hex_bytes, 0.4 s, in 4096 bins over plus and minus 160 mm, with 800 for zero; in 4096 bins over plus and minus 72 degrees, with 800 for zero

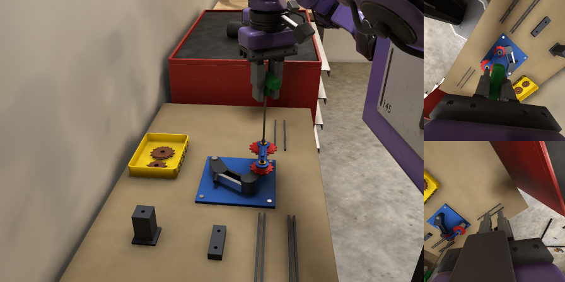R 111 321 947, 0 100 0, 58 0 81, 17. L 93 299 674, 0 100 0, -94 0 -34, 21. Base. Camera 506, -2 51 86, 100 3 0

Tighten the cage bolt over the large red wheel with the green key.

800800800800800800D2876D7758007FF7FF297FFF800800800
